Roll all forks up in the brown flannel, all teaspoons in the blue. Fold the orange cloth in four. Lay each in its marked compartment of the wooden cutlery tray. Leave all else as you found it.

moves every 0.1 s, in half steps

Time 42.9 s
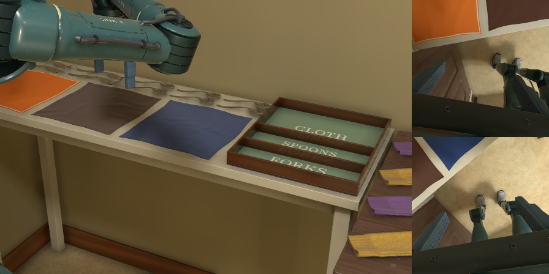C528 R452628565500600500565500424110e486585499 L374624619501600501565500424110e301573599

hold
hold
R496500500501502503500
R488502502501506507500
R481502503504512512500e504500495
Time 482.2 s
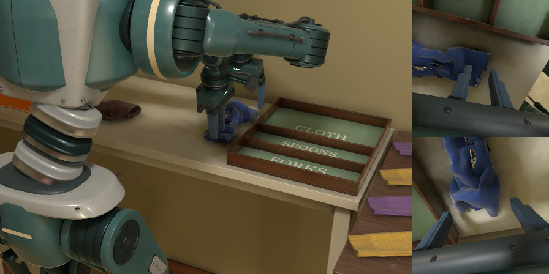C528 R526670627507599515410500544096e551603550 L509672587504600509457510410029e434612602

R500520500 L502514501
R500520500 L500514500
R500520500 L500514500
R500518500 L500514500
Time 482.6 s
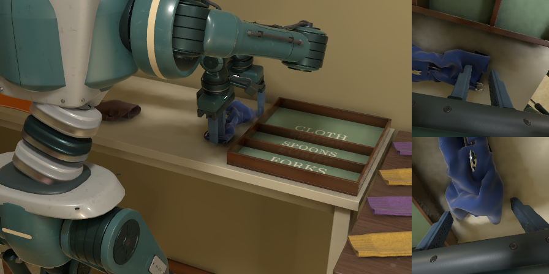C528 R526675627507599515410500544096e551605550 L509676588505600509457510410029e434614601

R500516500 L500512500
R500512500 L500508500
R500508500 L500506500
R500504500
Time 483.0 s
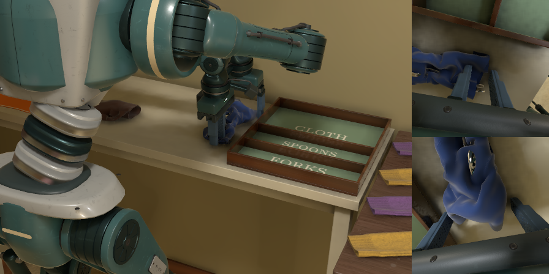C528 R526677627507599515410500544096e550606551 L509677588505599509457510411029e434614600

hold
hold
hold
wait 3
R500500500500500500487 L500504500500500500496
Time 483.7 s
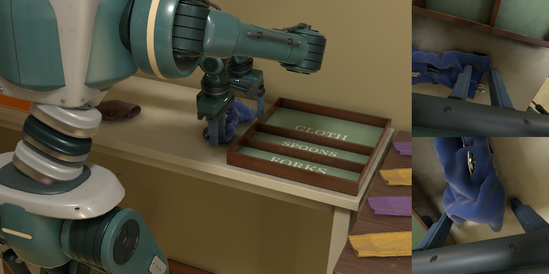C528 R526677627507599515410500544096e550606551 L509677588505599509457510411029e434614600

hold
hold
hold
R502500501500500500487 L498504499499500502497
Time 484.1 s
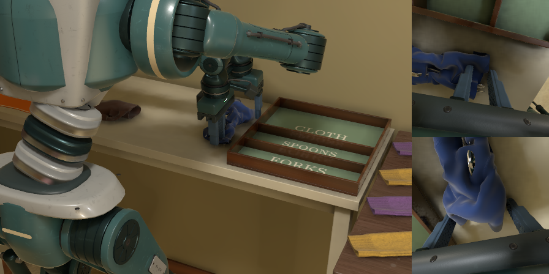C528 R526677627507599515410500544083e550606550 L509677588505599509457511411025e434614600

hold
R500500500
hold
hold
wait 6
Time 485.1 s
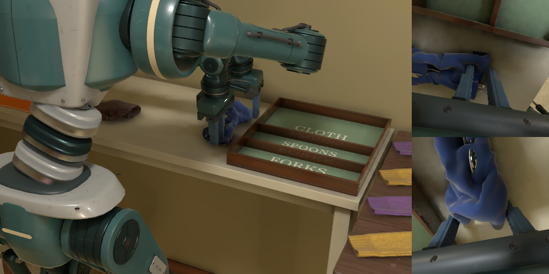C528 R526677627507599515410500544070e550606550 L509677588505599509457511411022e434614600

hold
hold
hold
hold
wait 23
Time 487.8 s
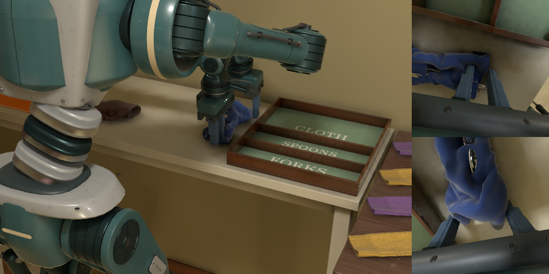C528 R526677627507599515410500544070e550606550 L509677588505599509457511411022e434614600

hold
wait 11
R500500500500500500490 L500502500498500499497
R500500500500500500490
R500500500500500500490
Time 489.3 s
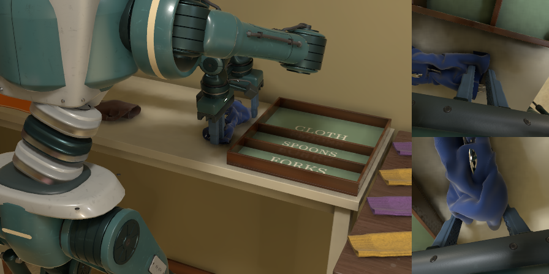C528 R526677627508599515410500544060e550606550 L509677588505599509457510410019e434614600

hold
hold
hold
hold
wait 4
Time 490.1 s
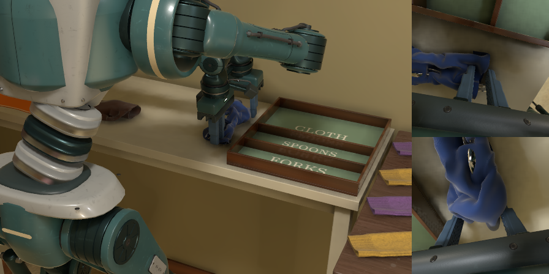C528 R526677627508599515410500544056e550606550 L509677588505599509457510410019e434614600

hold
hold
hold
hold
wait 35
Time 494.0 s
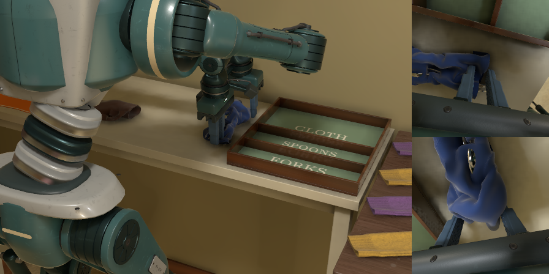C528 R526677627508599515410500544056e550606550 L509677588505599509457510410019e434614600

R500500500500500500490 L500502500500500500497
R500500500500500500490
R500500500500500500493
hold
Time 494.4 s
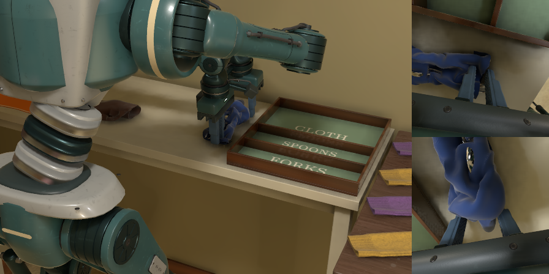C528 R526677627508599515410500544044e550606550 L509677588505599509457511410016e434614600

R500500500500500500497 L500502500499500502500
hold
hold
R500502500500500500490 L500502500500500500497
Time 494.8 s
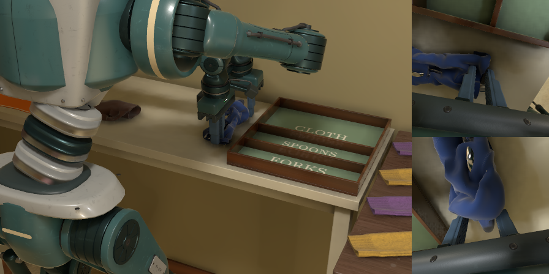C528 R526677627508599515410500544041e550606550 L509677588505599509457510410016e434614600

R500502500500500500490
R500500500500500500497
hold
hold
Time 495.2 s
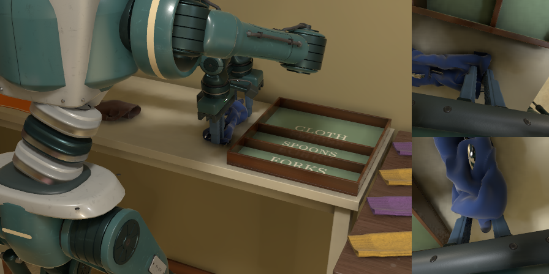C528 R526677627508599515410500544029e550606550 L510677588505599509457510410013e434614600

hold
hold
hold
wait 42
R500500500500500500490 L500504500500500500497
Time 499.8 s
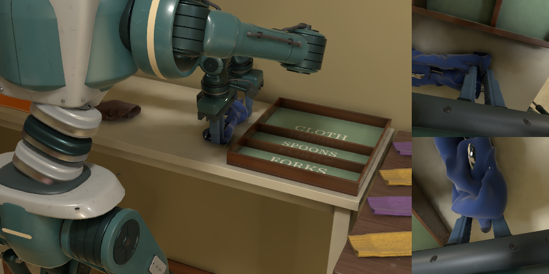C528 R526677627508598515410500544029e550606550 L510677588505599509457510410013e434614600

R500500500500500500490
R500500500500500500490
R500502500499500502496 L498502499499500502497
hold
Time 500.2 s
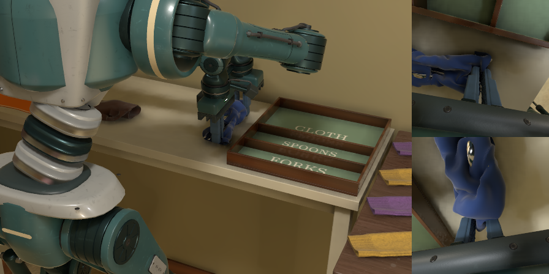C528 R526677627507599515410500544016e550606550 L510677588505599509457510411006e434614600

R500500500500500500500 L500502500500500500504
hold
hold
L499502502
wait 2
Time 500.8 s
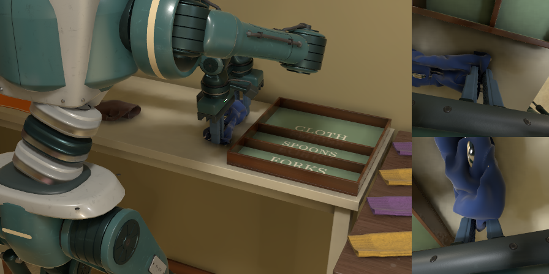C528 R526677627507599515410500544016e550606550 L510677588505599509457511411010e434614600

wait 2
R500500500500500500497 L499502502499500502497
hold
R500500500500500500497
R500500500500500500497 L500502500500500500497
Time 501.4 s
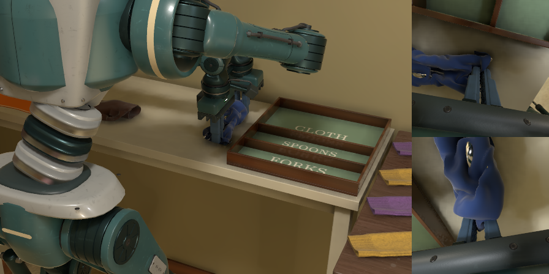C528 R526677627507599515410500544012e550606550 L509677588505600509456510411005e434614600

R500500500500500500497
hold
R500502500500500500497
hold
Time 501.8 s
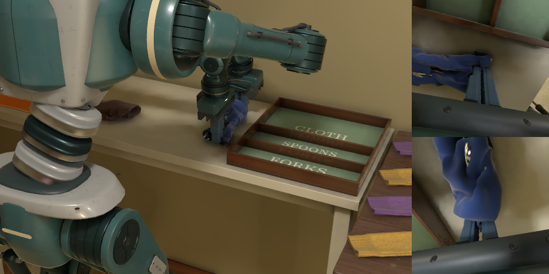C528 R526677627507599515410500544006e550606550 L509677588505599509456510411002e434614600

R500502500 L499502502500500500507
hold
hold
R500502500500500500507
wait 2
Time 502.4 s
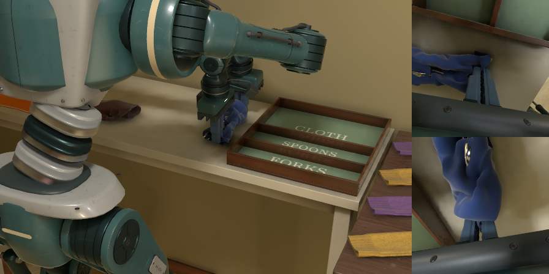C528 R526677627508599516410500544006e550606550 L509677588505599509456510411003e434614600

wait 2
R500500500 L500500500
R501498503 L498498499
R501496503 L496498498
R499494502 L495496496
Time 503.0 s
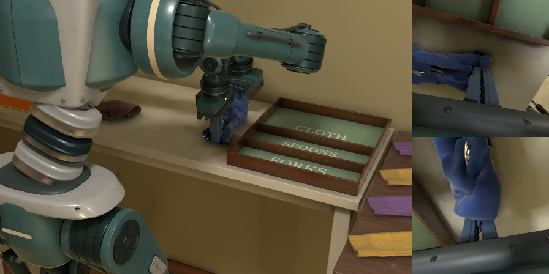C528 R526676627507599515410500544006e550606551 L509676587505599509456510411003e434614601

R498494504 L494496493
L494498493
R498498504497500501500 L492498493e498494506
R498498506 L490498492
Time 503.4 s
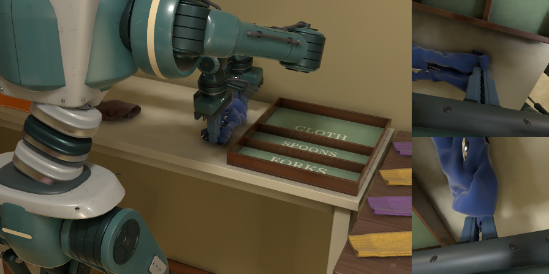C528 R525676627507599515410500544006e550606551 L508676586505599509456510411003e433614602

R500498506 L490498492503500499500
R500500506 L489500489
R498498506497500501500 L491500490503500499500
R497498507 L491500490
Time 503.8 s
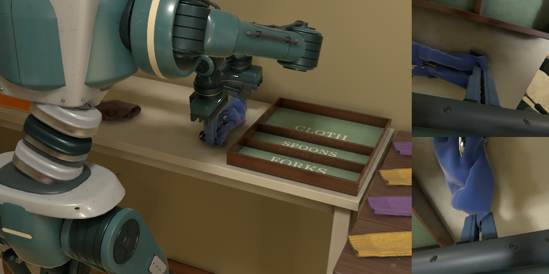C528 R525675629506599513410500544006e549605553 L505675584506599511457513411003e432614603

R499498508 L491500490
R500498506500500500500 L492500493500500500500
L495500491
R502500505500500500500 L497500492
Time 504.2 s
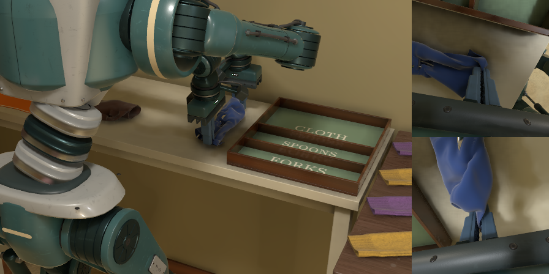C528 R525675629506599512410500544006e548605554 L504675583506599512457514411003e431615603

R503500503 L498500495
hold
hold
R501498503502504501500 L496498498500504500500
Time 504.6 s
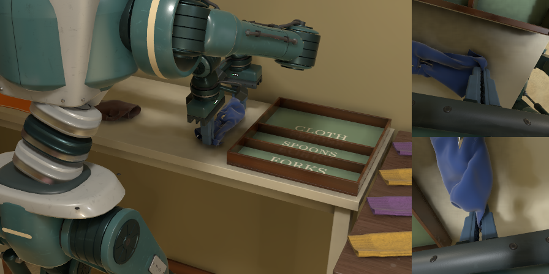C528 R525675630506599512410500544006e547605554 L504675583506599512457514411003e431615603

R502498501502508501500 L491498501499508502500
R501498498499512502500 L482498506497512501500
R500496496499514502500 L475496509497516503500
R500494496501520503500 L469496511497520503500
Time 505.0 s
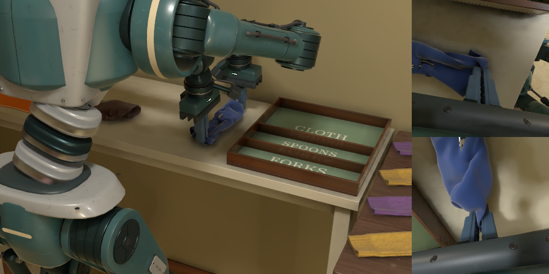C528 R524675629505599511415499552006e548605554 L499675585506599511448513415003e427614606

R501494492501524503500 L466496514498522504500
R500496489498526504500 L461496516498526506500
R498496488498526504500 L460494518498528506500
R498496488498528504500 L460496518498528504500
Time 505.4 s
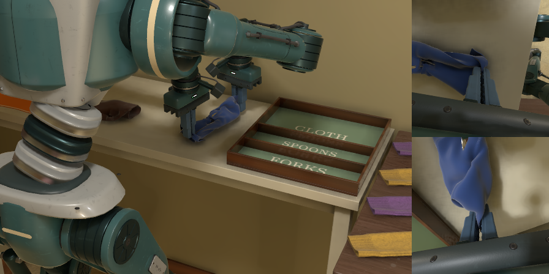C528 R524674626504600509426497568006e548606553 L491674589505599509432510427003e420613612

R498496488498528504500e507494494 L462498519498526504500
R499496487500526504500 L465498518498526506500
R499496487501526503500 L466498514498526506500
R499500482499526502500 L469500513498524504500
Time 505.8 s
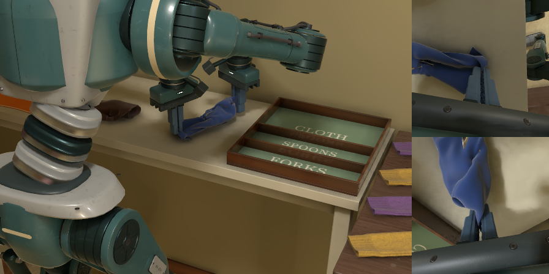C528 R523673623503600508441496581006e550606551 L484673592504600507419507442003e413611616

R497498481499526502500 L470500516498524504500
R498498478498528504500 L470500516497526503500
R497500475498528504500 L470500516497526503500
R496500472499528502500 L472500516498526504500
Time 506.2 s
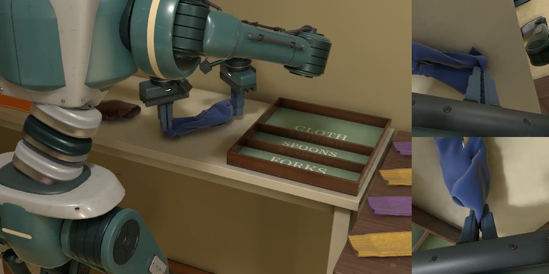C528 R522673618502600506459496591006e552607548 L477673596503600505409505459003e406609620

R495498470497528501500 L472500516498528504500
R496498468497528501500 L472500516498528504500
R493500469499528502500 L474500515498528504500e478482512
R493500469499528502500 L479500515498528504500
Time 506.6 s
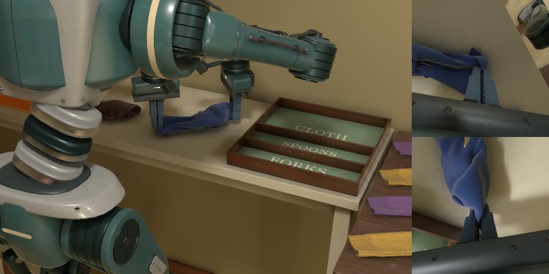C528 R520673611502600504478496598006e554607544 L472673599502600504402503479003e401606622

R495500470499528502500 L481500514497526503500
R492500471499530502500 L483500515497526501500
R491500468497530501500 L484502513499528502500
R489500468497530501500 L488502514499530502500
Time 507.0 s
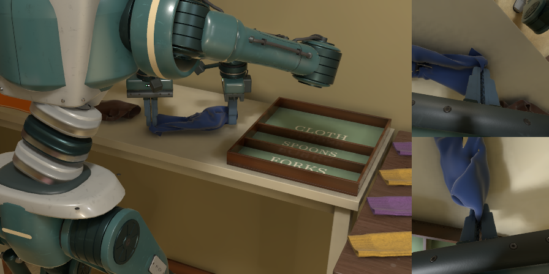C528 R518673605501600503499497600006e555609540 L468674602501600502400501500003e397604624

R488502465499532502500 L491502518499530502500
R487504462499534502500 L492504520499532502500
R485504462497534501500 L492504519497532501500
R485504462497532501500 L494504519497530501500
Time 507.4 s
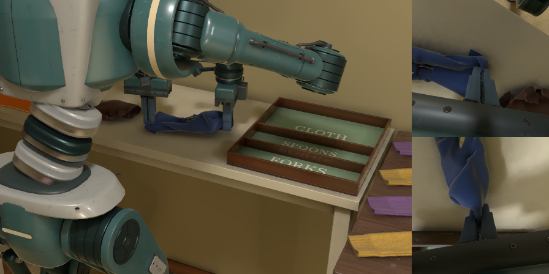C528 R515674598500600502521498598006e557610535 L467674606501600501402501521003e395603625

R486504466497528501500 L494504519499528502500
R488504471497526501500 L496504516499526502500
R491504475500522500500 L497504514499522502500
R492502482500516500500 L497504512499516502500
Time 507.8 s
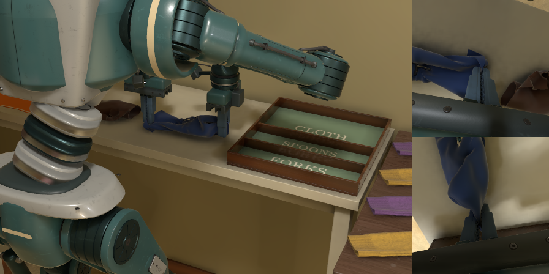C528 R512675591500600501541499591006e558612531 L466675610500600500409500541003e395602625

R496502488500510500500 L497502507500510500500
L498502504
R501500498
hold
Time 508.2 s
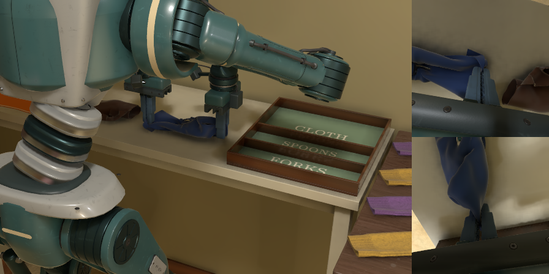C528 R512675590500600501544499590006e558612530 L466675610500600500410500544003e394602625

hold
hold
hold
hold
R502502501
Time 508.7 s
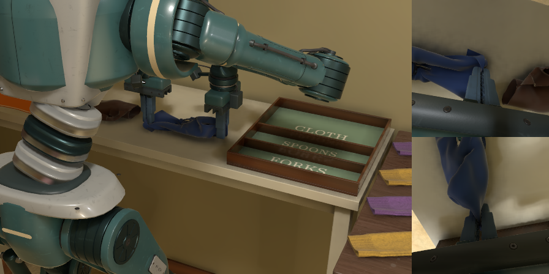C528 R512675590500600501544499590006e558612530 L466675610500600500410500544003e394602625

L500502500
R502504501 L500504500
R502506501 L503506499
R500506500 L503506499
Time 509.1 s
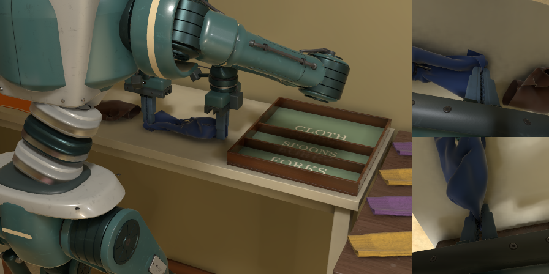C528 R512676590500600501544499590006e558612530 L466676610500600500410500544003e395602625

R500504500 L502504501500500500490
Re501494503 L500504500
L500504500500500500510
L497502501501500503506
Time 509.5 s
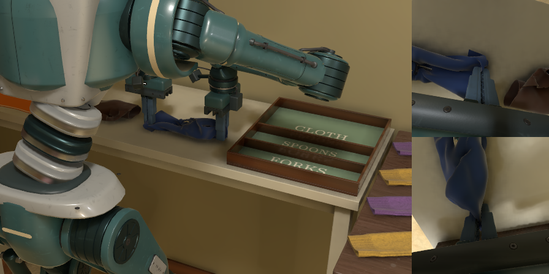C528 R512677590500600501544499590006e558612530 L467676610500600500410500544002e395602625

L497502501501500503509
L497498501500500500500
R500500500 L497498501500500500503
L500494500
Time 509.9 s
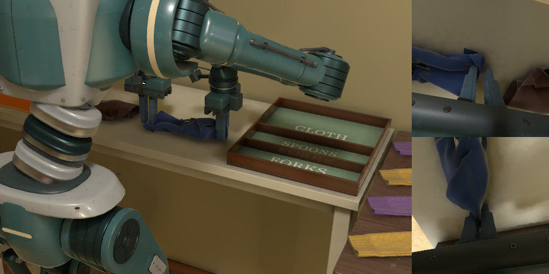C528 R512677590500600501544499590006e558612530 L466676611499600500410499544013e395602625

L500488500
L500480500
L500474500500500500503
L499472497
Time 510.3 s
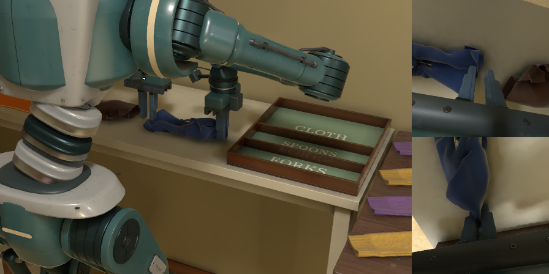C528 R512677590500600501544499590006e558612530 L466673611499600500410499544016e394600625

L499474497
L501480498
L503486497499496497504
L507492494497488497500
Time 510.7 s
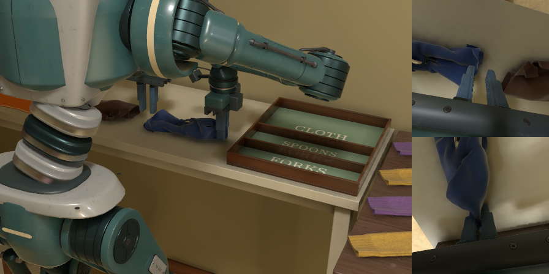C528 R512677590500600501544499590006e558612530 L466668610500600500410500543020e394598626

L512494492497482497500
L518494488495474496500
L521494487494468493505e507502499
L523496486494464493500
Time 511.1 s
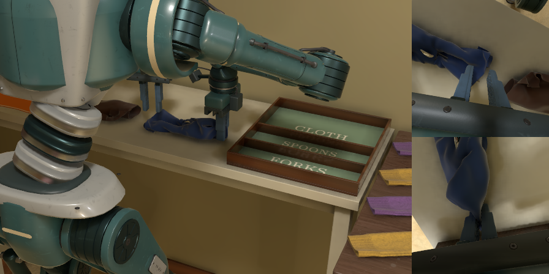C528 R512677590500600501544499590006e558612530 L469666608504600497403505525025e395599626

L523496486494464493503
L521498487494468493500
L520498489494472493500
L515498491496478494500
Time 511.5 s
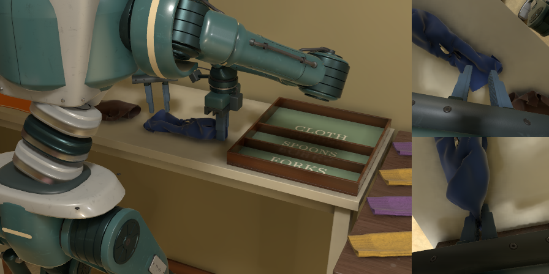C528 R512677590500600501544499590006e558612530 L474666605510599494401510500028e396601625

L509498493499486497500
L503500497498492499500
L502500501500498500503
L500500500500500500500
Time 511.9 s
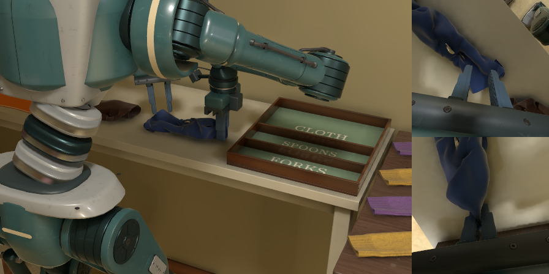C528 R512677590500600501544499590006e558612530 L475665604512599493401512492028e396602625

hold
L500500500
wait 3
L499500502500496500500
L496500505499490502500
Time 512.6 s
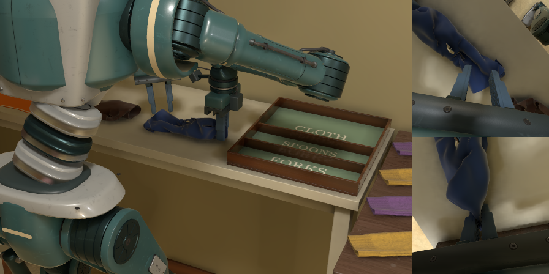C528 R512677590500600501544499590006e558612530 L475665604512599493401512492031e396602625

L494500508498484504500
L493498512498476504500
L490498513500470504500
L489500515500468506500
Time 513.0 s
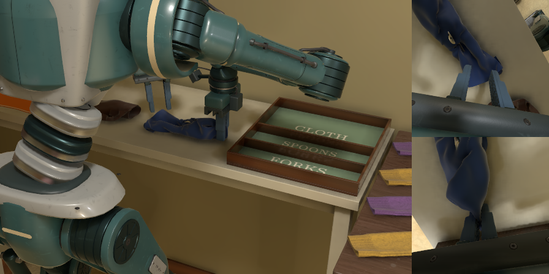C528 R512677590500600501544499590006e558612530 L474665606511599494403509477031e395602625

L489500515500466506500
L489498515500464506500
L491498516500468506500
L494500515500470506500
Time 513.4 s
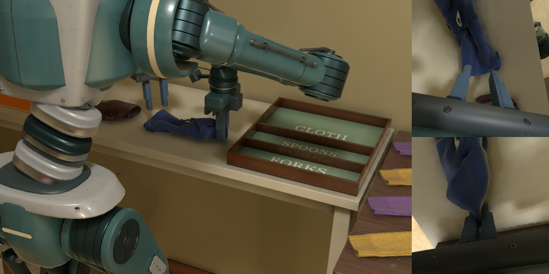C528 R512677590500600501544499590006e558612530 L471665610507600496413504450031e394602625

L495502513500472504500
L495502511501474503500e504494502
L495502511500474504500
L497502512502474505503
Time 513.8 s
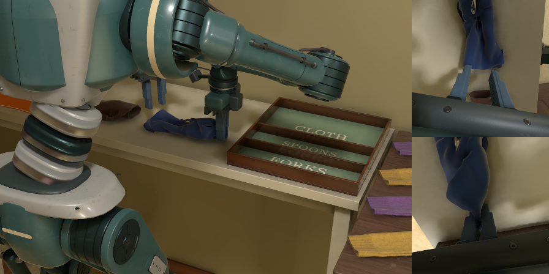C528 R512677590500600501544499590006e558612530 L470665613504600498426502433031e394602625

L498504510502474505500
L498504510500474504500
L498504510500478504500
L497504507501482503500
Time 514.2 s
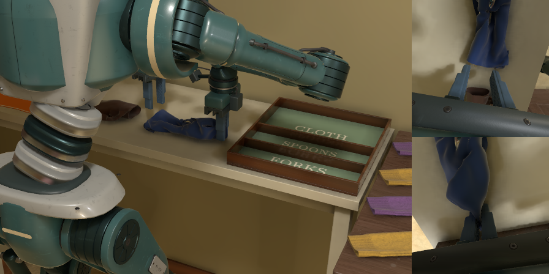C528 R512677590500600501544499590006e558612530 L470666615501600499440500420034e395602625

L498504506501486503500
L498502504501492503500
hold
hold
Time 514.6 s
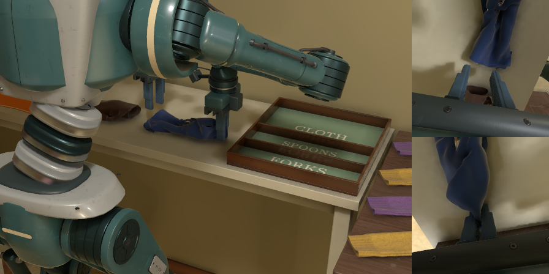C528 R512677590500600501544499590006e558612530 L469667616500600499445499416034e395603625

L501504503500502500497
L502510505500504500500
L502516505500506500497
L504520506500508500500
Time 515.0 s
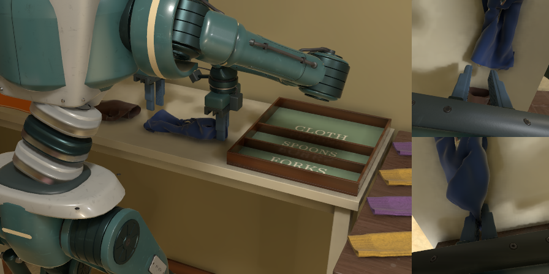C528 R512677590500600501544499590006e558612530 L470669617500600500443499418028e396603624

L504522506500508500497
L502520505
L501518503501502498497
L500516500
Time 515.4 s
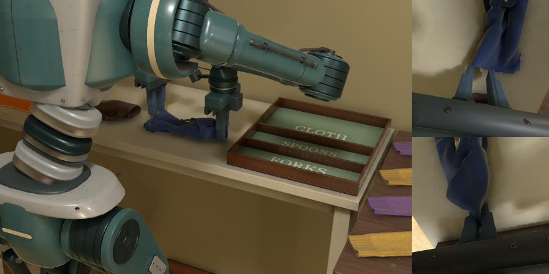C528 R512677590500600501544499590006e558612530 L470673618500600500440500420022e396605623

L500514500500500500497
L501514498
L503510499500500500497
L503506499
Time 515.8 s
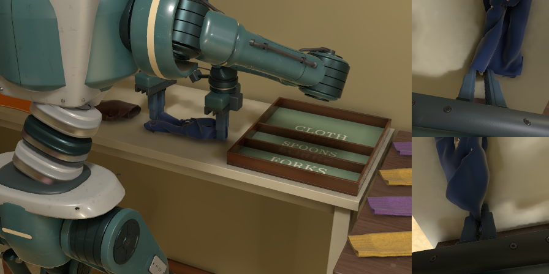C528 R512677590500600501544499590006e558612530 L471676617500600500440500420016e397607623

L500504500500500500497
hold
hold
L500500500
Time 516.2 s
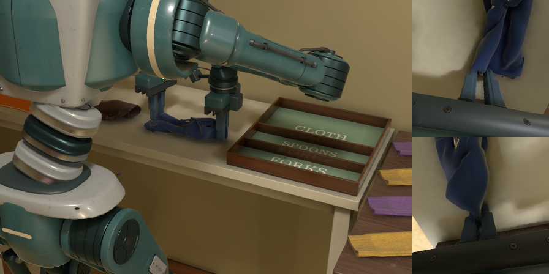C528 R512677590500600501544499590006e558612530 L471676617500600500440500420013e397607623

hold
hold
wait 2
R500500500498500499492 L500500500500500500495
hold
